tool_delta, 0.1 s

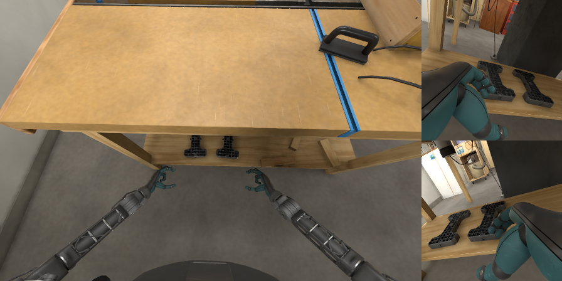R 199 812 93, -79 59 18, 20 -3 98, 63, tips 15 8 124, 24 86 126, 7 86 125, -10 40 66. L -201 808 103, 79 59 12, 14 2 -99, 63, tips 15 -8 124, 24 -86 126, 6 -86 126, -10 -40 66. Base. Camera 1168, 0 93 36, 100 0 0

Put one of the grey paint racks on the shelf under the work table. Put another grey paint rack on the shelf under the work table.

R499498501500500500499t500500500i500500500m500500500r500500500 L499502500500500500499t500500500i500500500m500499500r500500500 B500500500
